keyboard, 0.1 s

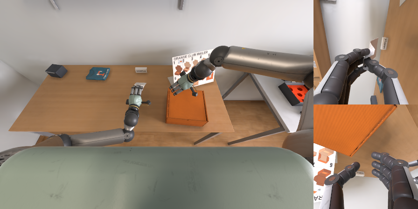R 124 540 421, -38 90 21, -75 -16 -64, 26, tips 0 -23 145, 23 21 146, 0 21 146, -23 21 147. L -122 551 437, 7 9 99, -1 100 -9, 0, tips 0 5 144, 23 0 144, 0 -8 147, -23 -1 145. Base. Head 0 60. Camera 1622, 0 87 49, 100 0 0

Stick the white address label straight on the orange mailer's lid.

B -5 -27 0.0
